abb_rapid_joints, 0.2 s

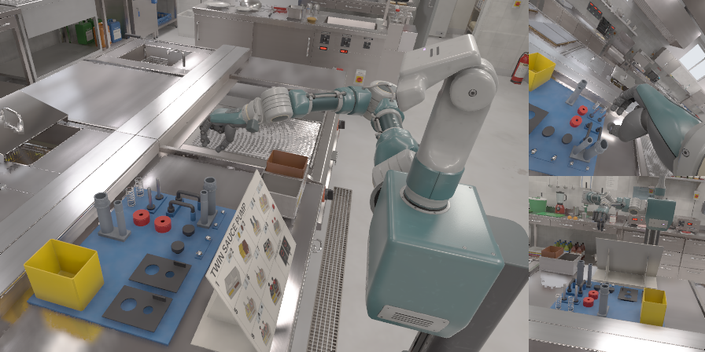R joints 132 83 -125 124 53 -54 57, 537 -317 350, 34 -2 -94, 94 -6 34, 22, tips 15 28 124, 24 66 125, 6 65 125, -10 41 66, -21 39 59. Torso joints 851. Base. Camera 215 557 892, 16 -81 -57, -97 -24 8
MoveAbsJ [132.2,83.4,-125.4,123.6,52.5,-53.9,56.7], vmax, fine, tool0;
g_MoveTo 22.3;
Set_thumb [15.0,28.2,124.3];
Set_index [24.1,65.5,125.5];
Set_middle [6.3,65.4,125.2];
Set_ring [-9.9,40.6,65.9];
Set_little [-21.1,39.0,59.2];
Set_torso [850.7];
Set_base [0.0,0.0,0.0];

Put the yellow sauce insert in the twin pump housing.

MoveAbsJ [127.1,71.2,-124.1,120.9,48.5,-53.8,69.0], vmax, fine, tool0;
g_MoveTo 22.5;
Set_thumb [14.8,27.7,124.5];
Set_middle [6.3,65.5,124.5];
Set_ring [-10.1,40.8,65.0];
Set_little [-20.9,39.1,59.2];
Set_base [0.0,0.2,0.0];
